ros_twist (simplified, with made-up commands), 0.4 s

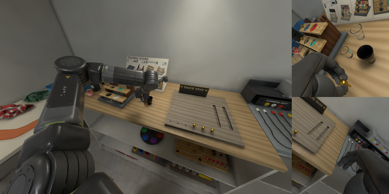R 400 -300 233, 9 2 -100, 96 26 9, 72, tips 15 3 125, 24 90 126, 6 90 125, -10 40 66, -21 39 59. L 469 371 113, 0 -1 -100, -39 -92 1, 6, tips 15 -37 124, 24 -58 125, 6 -57 125, -10 -43 56, -22 -42 51. Base. Head 37 34. Camera 84 53 512, 63 50 -59, 60 -80 -3

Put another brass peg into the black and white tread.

right_twist: {linear: {x: -0.001, y: 0.001, z: 0.001}, angular: {x: 0.00, y: 0.00, z: 0.00}}
right_gripper: {position: 0.072}
right_thumb: {thumb_x: 0.000, thumb_y: 0.000, thumb_z: 0.000}
right_index: {index_x: 0.000, index_y: 0.000, index_z: 0.000}
right_middle: {middle_x: 0.000, middle_y: 0.000, middle_z: 0.000}
right_ring: {ring_x: 0.000, ring_y: 0.000, ring_z: 0.000}
right_little: {little_x: 0.000, little_y: 0.000, little_z: 0.000}
left_twist: {linear: {x: -0.038, y: 0.234, z: 0.011}, angular: {x: 0.01, y: 0.00, z: 0.43}}
left_gripper: {position: 0.000}
left_thumb: {thumb_x: 0.000, thumb_y: 0.000, thumb_z: 0.000}
left_index: {index_x: 0.000, index_y: 0.000, index_z: 0.000}
left_middle: {middle_x: 0.000, middle_y: 0.000, middle_z: 0.000}
left_ring: {ring_x: 0.000, ring_y: 0.000, ring_z: 0.000}
left_little: {little_x: 0.000, little_y: 0.000, little_z: 0.000}
cmd_vel: {linear: {x: 0.000, y: 0.000}, angular: {z: 0.000}}
head: {pan: 0.00, tilt: 0.00}
